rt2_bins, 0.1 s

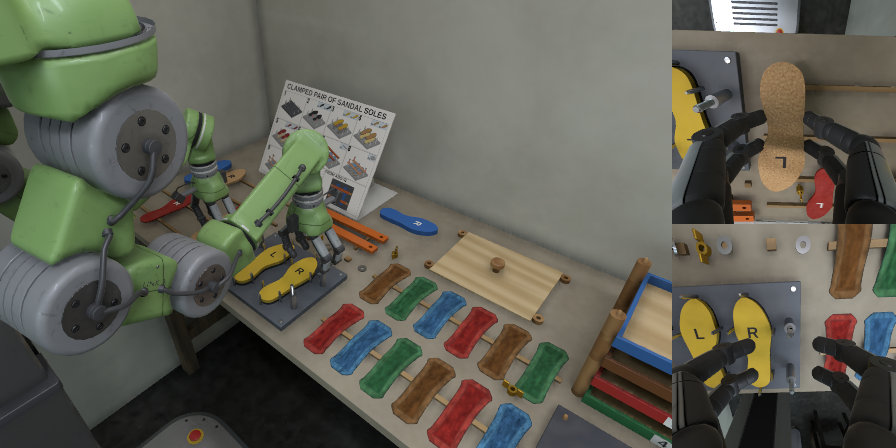R 417 -124 98, 1 0 -100, -1 -100 0, 57, tips 18 -36 137, 18 37 137, -18 39 138, -18 -37 137. L 375 161 73, 2 -1 -100, -1 100 -1, 36, tips 19 27 145, 18 -26 146, -18 -30 146, -18 30 146. Base. Camera -74 -647 709, 59 55 -59, 67 -74 -1

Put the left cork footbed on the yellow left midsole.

0 141 111 131 128 128 128 140 128 128 129 128 128 128 128 128 128 128 128 128 130 109 134 128 128 128 211 128 128 128 128 128 128 128 128 128 128 128 128 128 128 128
